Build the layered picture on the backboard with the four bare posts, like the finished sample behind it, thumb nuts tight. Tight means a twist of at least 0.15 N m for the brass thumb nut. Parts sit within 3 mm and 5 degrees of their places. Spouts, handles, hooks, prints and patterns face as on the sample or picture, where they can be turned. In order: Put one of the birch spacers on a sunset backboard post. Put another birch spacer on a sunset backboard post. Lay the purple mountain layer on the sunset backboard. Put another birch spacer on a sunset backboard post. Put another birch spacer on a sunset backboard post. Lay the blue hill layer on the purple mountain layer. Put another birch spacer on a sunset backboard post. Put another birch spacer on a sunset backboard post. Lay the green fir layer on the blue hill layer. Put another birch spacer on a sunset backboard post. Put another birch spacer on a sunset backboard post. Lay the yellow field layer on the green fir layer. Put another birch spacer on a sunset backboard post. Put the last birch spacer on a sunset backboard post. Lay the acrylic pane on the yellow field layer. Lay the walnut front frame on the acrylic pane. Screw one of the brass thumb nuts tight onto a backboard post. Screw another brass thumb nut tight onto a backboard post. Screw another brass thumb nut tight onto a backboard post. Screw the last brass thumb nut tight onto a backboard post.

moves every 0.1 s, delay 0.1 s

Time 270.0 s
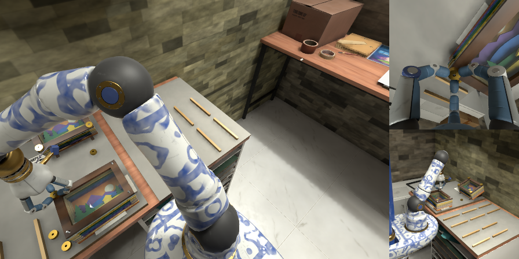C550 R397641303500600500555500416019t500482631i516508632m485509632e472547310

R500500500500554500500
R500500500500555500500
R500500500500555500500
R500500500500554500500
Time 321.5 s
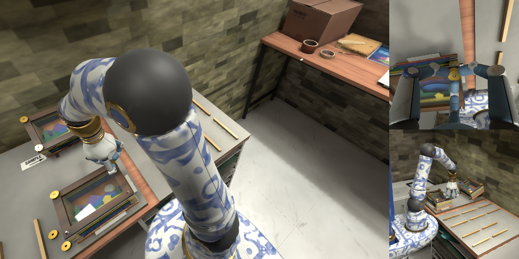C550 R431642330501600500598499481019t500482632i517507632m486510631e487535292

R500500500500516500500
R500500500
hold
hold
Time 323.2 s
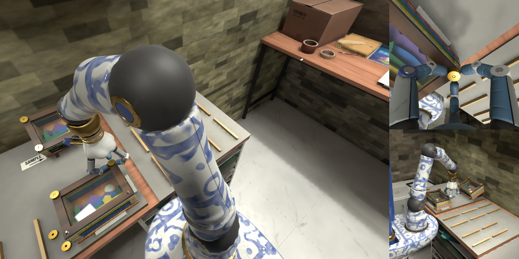C550 R431642331501600500535500594030t500477632i521511633m480512632e489535295

R500500500499449501500
R500500500499449500500
R500500500500448500500
R500500501500448500500
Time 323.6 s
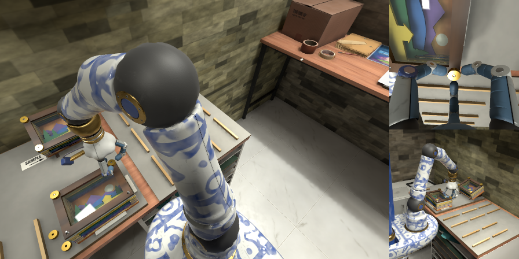C550 R431641331501600499458501591031t500477632i521511633m479512633e490535296

R500500500499449500500e504501507
R500500500499449500500
R500500501500449501500
R500500500500448501500
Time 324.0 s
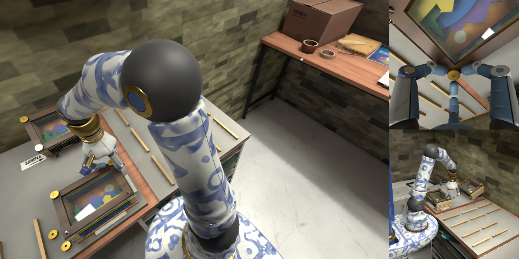C550 R431641331501600499406501534031t500477632i521511633m479512633e491535298

R500500500500449500500
R500500500500449500500
R500500500500451500500
R501500500500460500500
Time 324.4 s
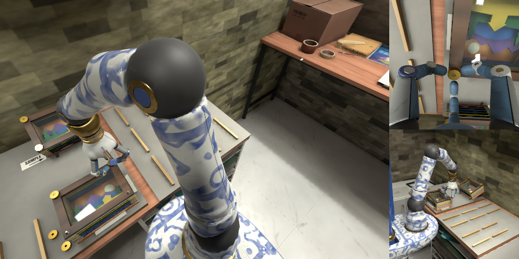C550 R431641331501600500410501457031t500477632i521511633m479512633e492535300

R500500500499472500500t500502501i497499500m503499500
R500500500500485500500t500505501i495498500m505498500
R500501500500495500500
Rt500504500i495497500m504497500
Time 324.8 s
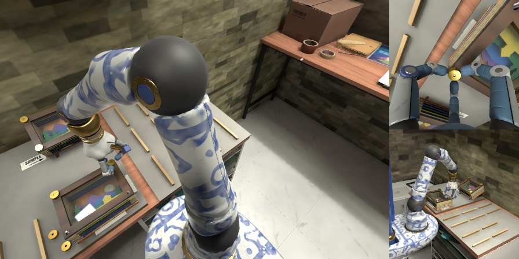C550 R431642331501600500430500428025t500480633i518510633m482511633e493535301

R500500501500502500500t500499500i499500500m504497500
R500500501500512500500t500501498i497498498m503498498
R500500500500524500500t500506496i490494493m509495494
R500500500500537500500t500511493i485491489m513492489
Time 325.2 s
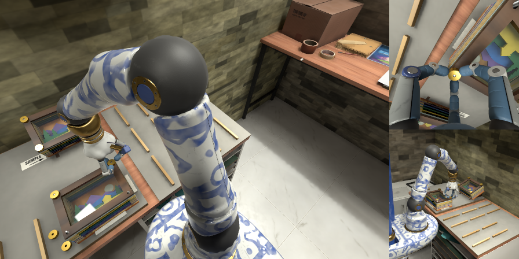C550 R431642331501600499422500437021t500481632i517509633m485509633e492535301

R500500500500548500500t500508496i487494492m510493492
R500499500501552499500i487496492m508492493
R500499500500553499500
R500499500500554500500
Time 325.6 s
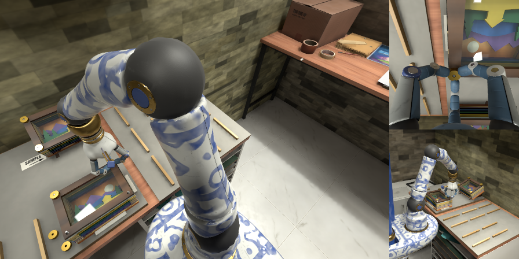C550 R431642331502600499400502504019t500482632i516507632m487510632e491535299

R500499500501554500500
R500499500501553500500
R500499500500554500500
R500499500500553500500
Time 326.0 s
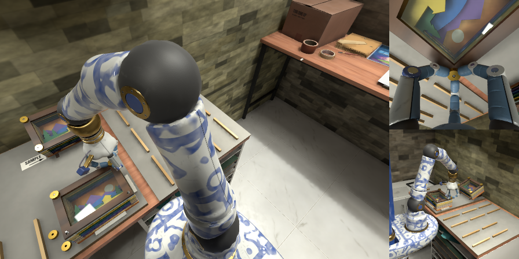C550 R431642331501600499435501576019t500482632i516507632m487510632e490535297

R499499500500554500500t500508495i485497491m509490492
R499499500500554500500t500510494i483496490m511489490
R499499500500551499500t500511493i482496488m512487489
R500499499500542499500
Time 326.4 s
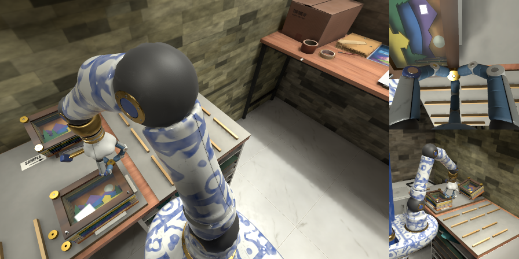C550 R431642331501600499510501599019t500482632i517506632m487510632e489535295

R500499500501531500500m512487488
R500499500501517500500i481497488m511485488
hold
hold
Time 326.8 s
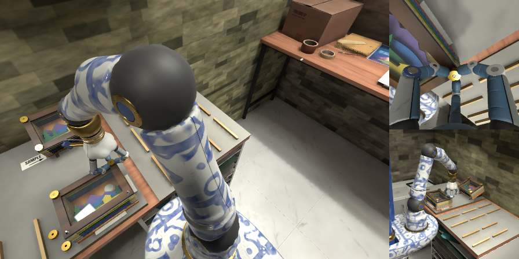C550 R431642331501600500546500589019t500482632i518505632m488512632e489535294

Ri479500488m510483488
hold
Rm509482488
R499498500
hold
Ri479501487m510481487
R500499500
hold
R500499500500514500500
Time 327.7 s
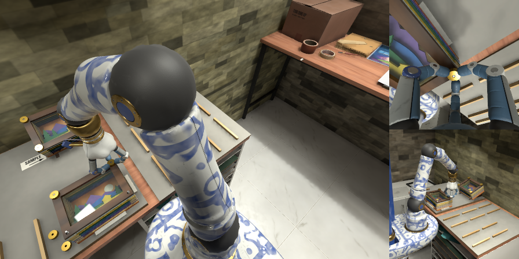C550 R431642331501600500546500589019t500482632i516506632m487511632e489535294

R500499500500535500500i480501488m510480487
R500499500500537500500
R500499499500520500500
R500499499500506500500i482500489m510479486
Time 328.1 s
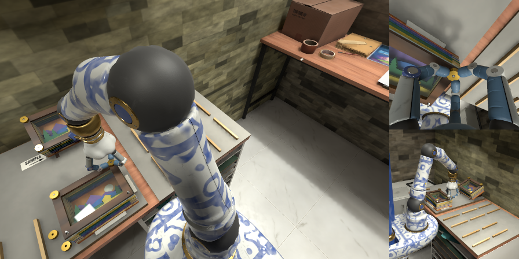C550 R431642331501600500577500564019t500482632i515507631m487512633e488535294

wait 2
Rt500506496i491498495m506489493
Rt500499500i499500500m501500500
R500498500i501500500m499500500
R500497500t500498500i501501500m498501500
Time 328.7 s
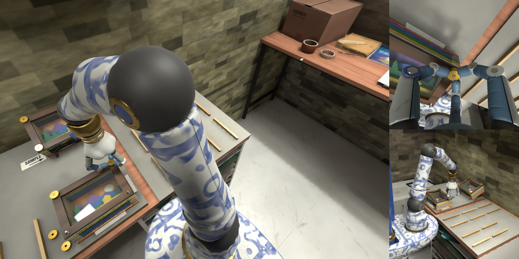C550 R431641331501600500578500563021t500481632i516507632m487513633e489535294

R500497500t500498500i501502500m497500500
R500495499t500497500i502502500m497501500
R500491500t500495500i506504500m493502500
R500487500i505504500m494501499
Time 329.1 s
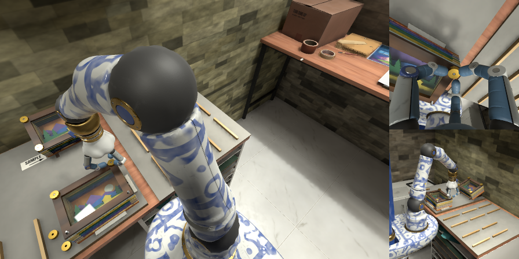C550 R431639331501600500578500563027t500477632i518509632m483514633e490534293

R500488500t500497500m495500499
R500490500i502502501
R500494500m499499500
hold
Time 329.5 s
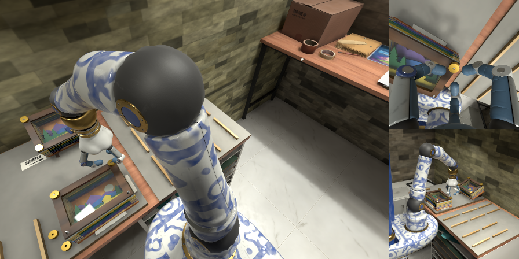C550 R431634331501600500578500562035t500474632i522512632m478514632e491534292

hold
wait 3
R500501500
hold
hold
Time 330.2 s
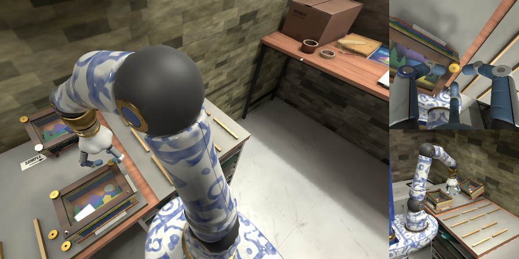C550 R431635331501600500578500563035t500474632i522512633m478513632e491534292

hold
Rt500498502i502502502m498501502
Rt500486510i512508510m488507510
Rt500470515i530518516m470517516
Rt500452512i540523512m460523513
Ri536521504m464521504
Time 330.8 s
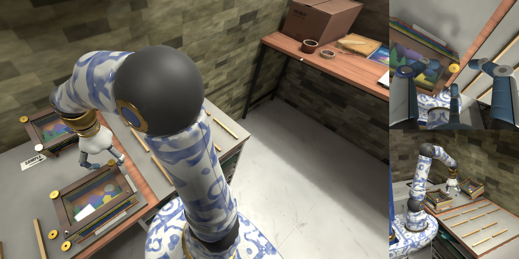C550 R431635331501600500578500563094t500445648i548528648m452528648e491534292

Rt500474499i523513498m477513498
Rt500488498
hold
hold
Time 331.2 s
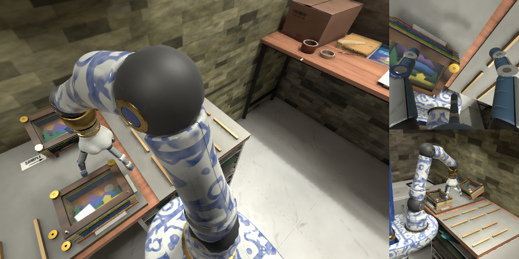C550 R431635331501600500578500563142t500418647i570541647m430541647e491534292

R500495498500498500500t500510500i495497500m505497500
R499490495500495500500t500513500i490494500m510494500
R497484492500490500500t500512500i490494500m510494500
R495482489500487500500t500508500i491494500m510494500
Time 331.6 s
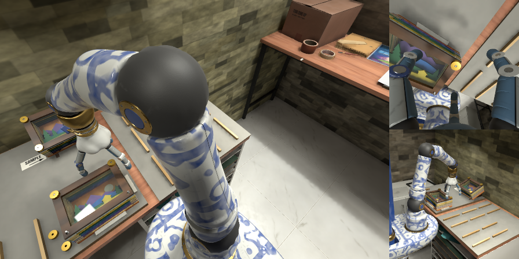C550 R430631329501600500573500569126t500430647i562536647m438536647e493533290

R495485487500485500500t500506500i491494500m510494500
R495490486499483500500i490494500m510494500
R494495486499483500500t500505500i490495500m510494500
R494498486500483500500t500506500i490495500m510494500
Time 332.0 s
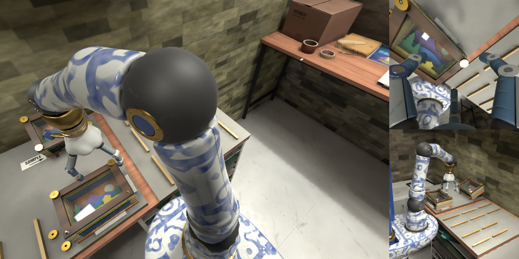C550 R428626323501600499553500585104t500436647i551529647m450529647e494532288

R495499486500483500500t500508500i490495500m510494500
R495499486500483500500t500508500i490494500m510494500
R495499486500483500500t500508500i490494500m510494500
R494499485500484500500t500508500i490494500m510494500
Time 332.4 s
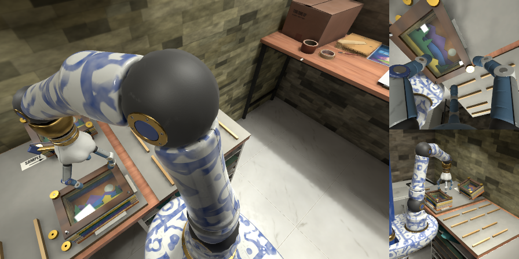C550 R426625316501600500529500596080t500446647i539523647m461522647e495532287

R494500486499484500500t500508500i489494500m511494500
R495500486499483500500t500509500i489494500m511494500
R495499486500483500500t500512500i489493500m511494500
R495499486500483500500t500512500i490494500m510494500
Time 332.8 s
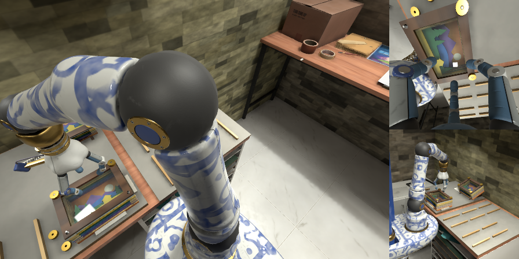C550 R423625310501600500504500600054t500457647i527516647m474515647e494532286

R494499486500483500500t500513500i495497500m505497500
R494499486500484501500t500514499i496497499m504498499
R495499485499484501500t500505499i497498499m502499499
R495499485499483500500t500503498i492496497m507496497
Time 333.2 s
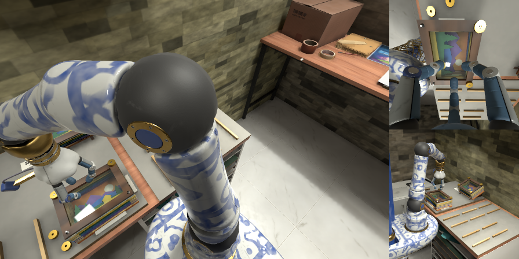C550 R421625304500600500478500598034t500472647i521512647m480512646e494532285

R494499487500483500500t500502500i499500500m501500500
R494499486500483500500t500504501m499500501
R495499485500484500500t500503501
R495499486500484500500t500501500i501500500m499500500
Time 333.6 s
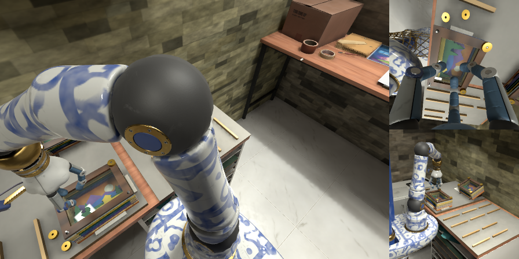C550 R418625297501600500454500589030t500475647i519511646m481511646e493532284

R495499486500483500500t500502500i501500500m499500500
R495499487500483500500
R494499486500483500500
R494499486499484500500
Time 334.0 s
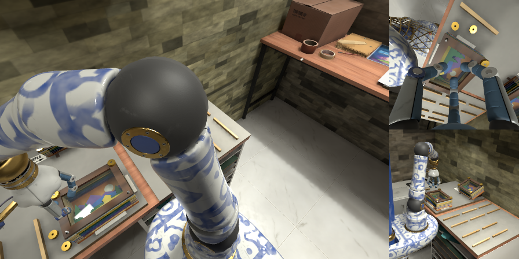C550 R416624291501600500432500573030t500477647i520511646m480511646e491533284

R494500486499484500500
R495500486500483500500
R495499486500483500500
R495499486500483500500
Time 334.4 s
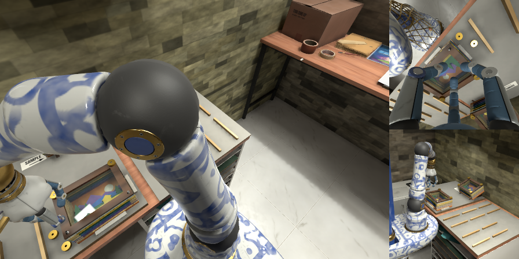C550 R413624285501600500416501554030t500477647i520511646m480511646e489533284

R494500486500483500500
R494502486500484500500
R495507486500484500500
R495515486500483501500
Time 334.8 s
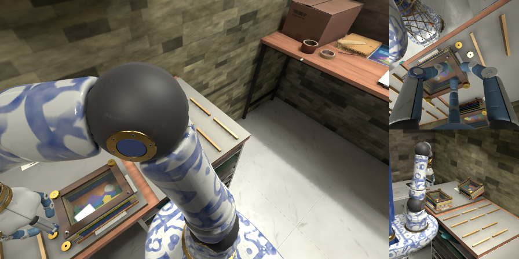C550 R411626278501600501405501530030t500477647i520511646m480511646e486534284

R495527487499485501500
R496537489499487500500
R497543493500491500500
R499543496500495500500e477510509
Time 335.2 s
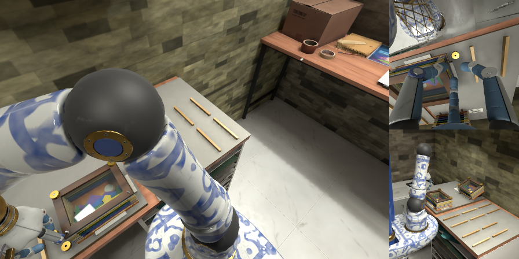C550 R409641274501600500401501511030t500477647i520511646m480511646e478537286

R500533498
R500521500
R501509500
R500502500
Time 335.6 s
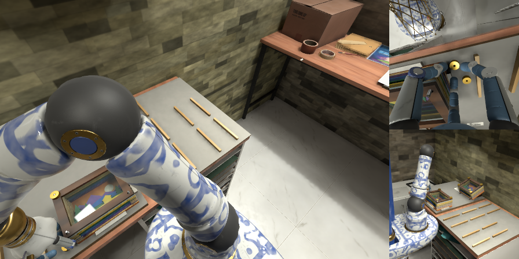C550 R409652273501600500400501509030t500477647i520511646m480511646e472540288

hold
hold
R500503500
R500508500500500501500
R500512500
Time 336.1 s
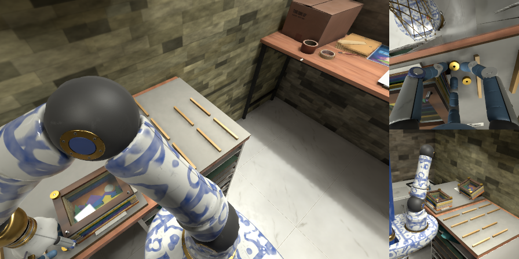C550 R409653273501600500400501509030t500477647i520511646m480511646e471541288

R500513500
R500510500500499500500
R500506501
hold
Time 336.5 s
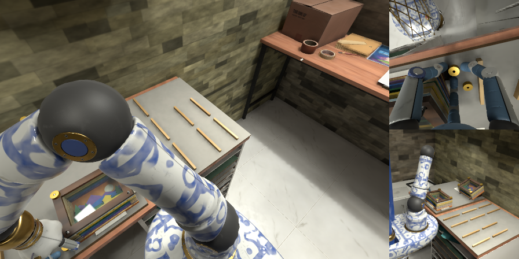C550 R409658273500600500400500508030t500477647i520511646m480511646e469542289

R500500500
Rt500503500i498499500m502499500
Rt500505500i496498500m504498500
Rt500506500
Rt500506500i496498500m504498500
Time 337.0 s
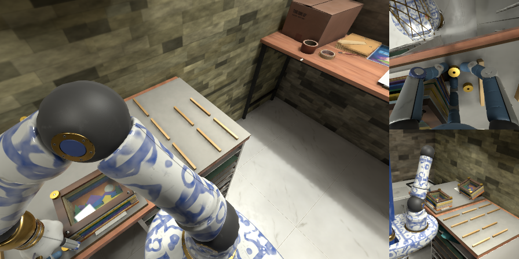C550 R409658273500600500400500508024t500480647i518510646m482510646e469542289

Rt500501500i496498500m500501500
Rt500503498i497498498m504498498
Rt500506497i493496496m508495496
Rt500508496i491495495m510493495
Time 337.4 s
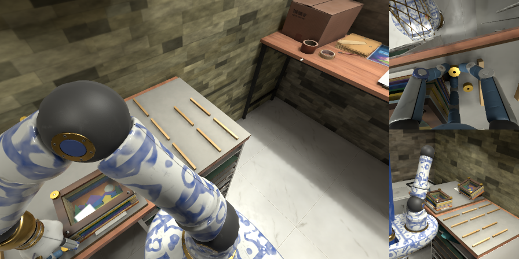C550 R409658273500600500400500508021t500482647i516509647m483510647e469542289

Rt500506498i493496497m508495497
R500498500
R500495500
R500490500t500506497m508495496
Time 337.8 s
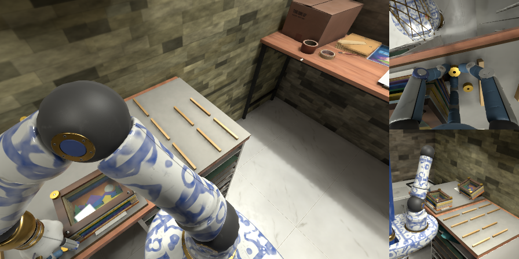C550 R409657273500600500400500508020t500483647i516509646m484509646e469542288

R501486500i492496496
R501487500
R500490500
R500495500t500507497i491496496m508494496
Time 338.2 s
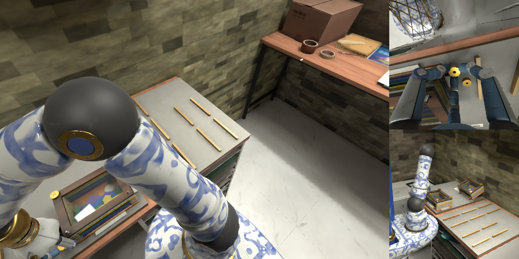C550 R409652273500600500400500508020t500483646i516509646m484509646e472540288

hold
hold
R500492500m509494495
R500483500
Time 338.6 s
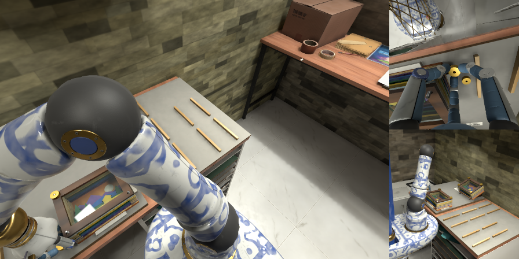C550 R409651273500600500400500508020t500483646i516509646m484509646e473540288

R501471501500498500500t500508497i491495496
R503460503500495500500
R508456506500489500500t500508496i490495495m510494495
R512459509500482500500
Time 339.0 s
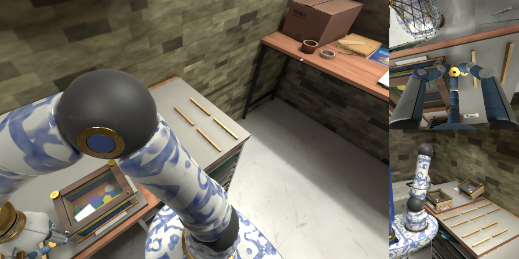C550 R409637274500600500400500502019t500483647i516509646m484509646e483535286

R516470512500475500500
R519482515500469499500
R520492517501467499500
R521498517501466500500
